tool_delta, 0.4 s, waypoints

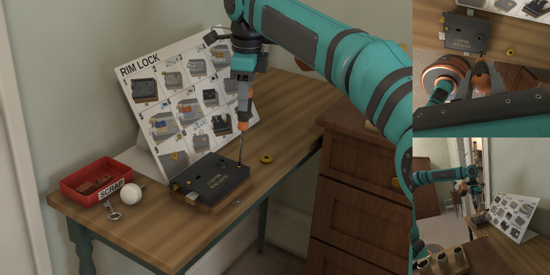R 88 501 1031, 0 100 0, 24 0 97, 31. Base. Camera 725, 0 50 87, 100 -1 0

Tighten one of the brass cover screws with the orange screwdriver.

R500499494501501521469 B500500500
